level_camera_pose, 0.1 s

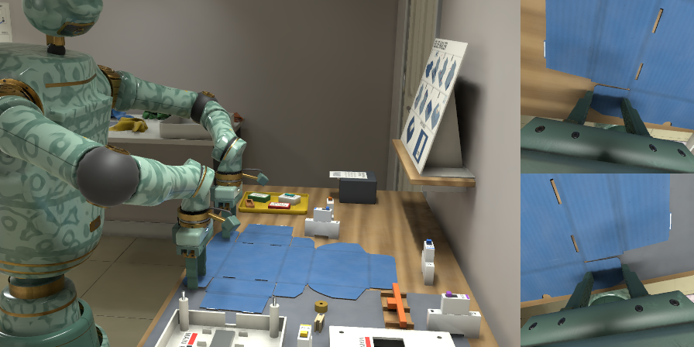R -129 515 1122, 1 100 5, -18 5 -98, 51. L -76 514 1400, -1 100 -5, -17 -5 -98, 51. Base. Camera 533, 0 25 97, 100 -1 0
R468629530501600505482505402051 L481629600499600495483495402051 B500500500

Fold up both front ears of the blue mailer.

R468625532501600508482508402045 L480624598499600493483493402045
